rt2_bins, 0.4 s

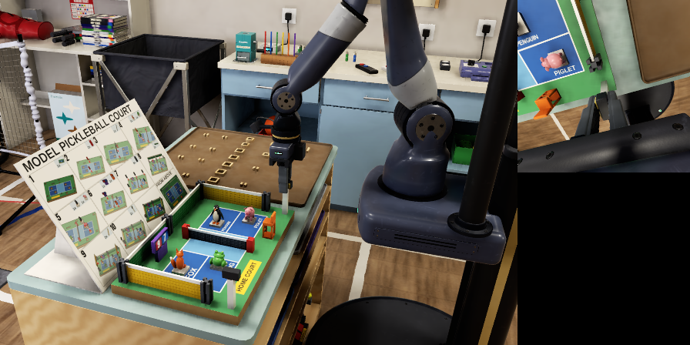R 356 93 101, -3 3 -100, -4 -100 -3, 15. Base. Camera 120 1118 656, 25 -86 -44, -96 -29 1

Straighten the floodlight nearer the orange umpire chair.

0 126 130 127 122 122 129 255 128 128 128
